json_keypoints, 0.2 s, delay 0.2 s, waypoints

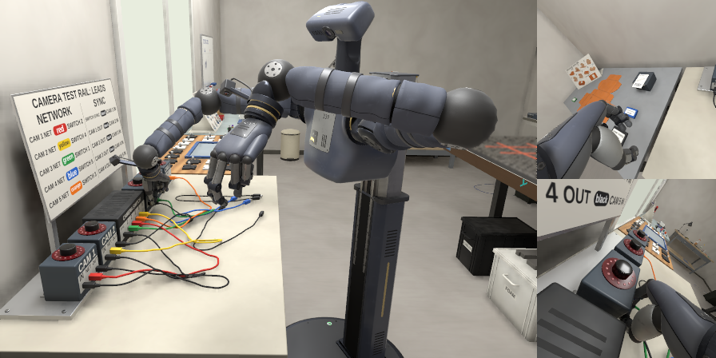R 582 -312 51, 4 -7 -100, -37 -93 5, 6, tips 12 36 123, 23 57 125, 9 57 124, -10 43 56, -22 42 51. L 491 362 302, 5 -6 -100, -82 -58 -1, 33, tips 15 -22 124, 23 -71 125, 6 -71 125, -10 -40 66, -22 -39 59. Base. Camera 660 996 544, -34 -89 -31, -94 35 1
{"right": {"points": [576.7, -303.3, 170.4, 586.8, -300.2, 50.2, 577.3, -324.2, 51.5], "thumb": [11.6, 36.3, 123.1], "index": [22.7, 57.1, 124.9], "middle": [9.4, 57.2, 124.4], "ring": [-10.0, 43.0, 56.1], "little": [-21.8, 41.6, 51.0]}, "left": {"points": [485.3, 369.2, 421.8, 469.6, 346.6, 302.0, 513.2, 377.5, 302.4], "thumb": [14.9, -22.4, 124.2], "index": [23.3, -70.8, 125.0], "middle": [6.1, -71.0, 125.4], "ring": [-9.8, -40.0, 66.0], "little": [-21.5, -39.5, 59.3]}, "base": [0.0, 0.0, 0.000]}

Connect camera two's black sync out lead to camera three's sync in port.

{"right": {"points": [572.4, -303.8, 171.8, 583.3, -302.1, 51.9, 575.4, -322.6, 52.9], "thumb": [12.2, 35.6, 123.2], "middle": [9.8, 57.3, 124.5], "ring": [-10.1, 43.2, 56.1], "little": [-21.2, 40.8, 51.6]}, "left": {"points": [489.9, 368.7, 419.9, 473.6, 346.4, 300.2, 516.2, 377.4, 300.2], "thumb": [15.1, -22.5, 124.8], "index": [23.5, -70.2, 125.2], "middle": [6.5, -70.9, 125.2], "ring": [-9.9, -40.1, 65.6], "little": [-21.0, -39.6, 58.4]}, "base": [0.2, 0.0, 0.001]}
